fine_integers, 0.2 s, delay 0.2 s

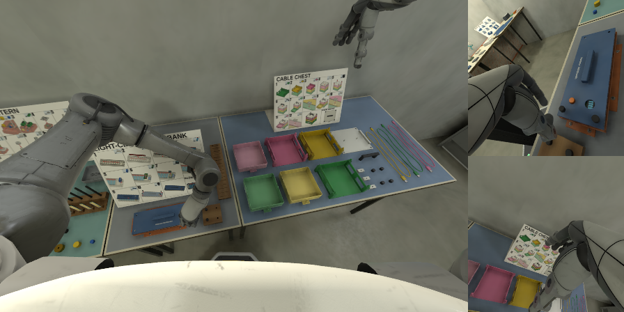R 630 -293 555, 0 0 -100, 100 0 0, 104, tips 9 -10 133, 25 112 135, 6 113 135, -11 113 131. L 325 163 70, -1 0 -100, 84 -55 -1, 7, tips 17 -34 122, 18 -68 123, 7 -47 79, -11 -43 71. Base. Camera 128 0 784, 57 1 -82, 1 -100 0
62984,-29348,55462,-22190,-22205,14,10370,876,-999,13307,2487,11226,13491,649,11268,13534,-1136,11309,13134,32460,16299,7036,-27544,-14913,147,708,1699,-3399,12170,1816,-6766,12344,716,-4687,7925,-1067,-4348,7050,0,0,0

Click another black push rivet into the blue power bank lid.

63024,-29481,55396,-22188,-22201,23,10370,877,-993,13308,2491,11222,13493,655,11266,13535,-1140,11305,13136,32489,11362,5855,-27704,-14830,-5,683,1646,-3386,12166,1867,-6696,12345,714,-4691,8021,-1067,-4344,7123,-1,13,-1
